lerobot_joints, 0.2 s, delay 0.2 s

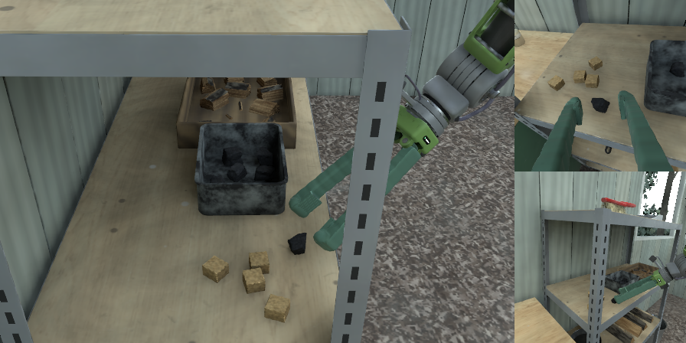R joints -9 31 125 99 41 32, 602 295 52, 30 71 -64, 92 -39 0, 66. Torso joints 32. Camera 187 848 605, 58 -59 -56, -71 -70 1
{"j1.pos": -9.0, "j2.pos": 30.8, "j3.pos": 124.8, "j4.pos": 99.2, "j5.pos": 41.3, "j6.pos": 32.1, "grip.pos": 47, "t1.pos": 31.9}

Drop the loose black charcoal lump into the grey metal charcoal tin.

{"j1.pos": -12.0, "j2.pos": 34.6, "j3.pos": 122.4, "j4.pos": 104.1, "j5.pos": 40.5, "j6.pos": 29.4, "grip.pos": 47, "t1.pos": 31.9}
